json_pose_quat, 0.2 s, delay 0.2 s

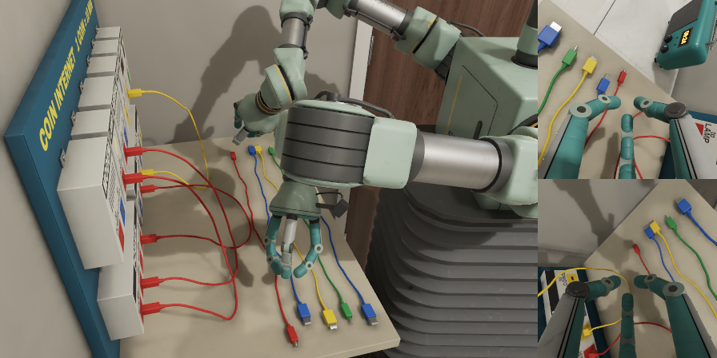R 529 -206 992, 41 -52 -75, -47 58 -66, 23, tips 0 -20 146, 17 10 147, -17 10 147. L 427 184 943, 12 62 -77, 16 76 64, 22, tips 0 19 147, 17 -10 146, -16 -10 146. Base. Camera 450 704 1504, 1 -81 -58, -100 -2 0
{"right": {"position": [0.529, -0.206, 0.992], "rotation": [0.115, -0.310, 0.882, -0.335], "gripper": 0.023, "thumb": [0.000, -0.020, 0.146], "index": [0.017, 0.010, 0.147], "middle": [-0.017, 0.010, 0.147]}, "left": {"position": [0.427, 0.184, 0.943], "rotation": [0.032, 0.094, 0.936, 0.337], "gripper": 0.022, "thumb": [0.000, 0.019, 0.147], "index": [0.017, -0.010, 0.146], "middle": [-0.016, -0.010, 0.146]}, "base": [0.000, 0.000, 0.000]}

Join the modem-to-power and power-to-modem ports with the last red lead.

{"right": {"position": [0.551, -0.258, 0.919], "rotation": [0.072, -0.176, 0.908, -0.374], "index": [0.017, 0.010, 0.146], "middle": [-0.016, 0.010, 0.146]}, "left": {"position": [0.429, 0.196, 0.912], "rotation": [-0.025, -0.059, 0.924, 0.377], "gripper": 0.023, "thumb": [0.000, 0.018, 0.147], "index": [0.018, -0.010, 0.147], "middle": [-0.017, -0.010, 0.147]}}
